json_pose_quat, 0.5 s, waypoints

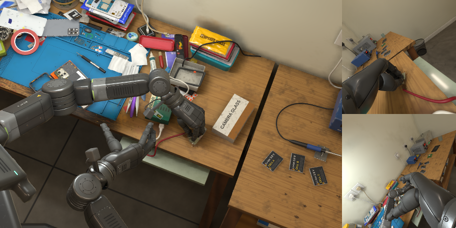R 454 85 373, 31 89 -33, 93 -36 -8, 96, tips 15 -12 123, 21 106 124, 4 106 125, -13 107 122, -28 104 102. L 691 141 15, 5 -24 -97, -60 77 -23, 0, tips 14 -45 123, 21 -55 126, 4 -51 125, -12 -47 122, -28 -49 109. Camera 253 -502 1685, 22 40 -89, 92 -40 5
{"right": {"position": [0.454, 0.085, 0.373], "rotation": [0.356, -0.683, -0.443, -0.459], "gripper": 0.096, "thumb": [0.015, -0.012, 0.123], "index": [0.021, 0.106, 0.124], "middle": [0.004, 0.106, 0.125], "ring": [-0.013, 0.107, 0.122], "little": [-0.028, 0.104, 0.102]}, "left": {"position": [0.691, 0.141, 0.015], "rotation": [0.014, 0.317, -0.940, 0.125], "gripper": 0.000, "thumb": [0.014, -0.045, 0.123], "index": [0.021, -0.055, 0.126], "middle": [0.004, -0.051, 0.125], "ring": [-0.012, -0.047, 0.122], "little": [-0.028, -0.049, 0.109]}}

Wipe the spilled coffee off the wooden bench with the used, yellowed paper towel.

{"left": {"position": [0.673, 0.135, 0.012], "rotation": [0.015, 0.317, -0.940, 0.124], "thumb": [0.017, -0.059, 0.117], "index": [0.020, -0.042, 0.122], "middle": [0.005, -0.047, 0.123]}}
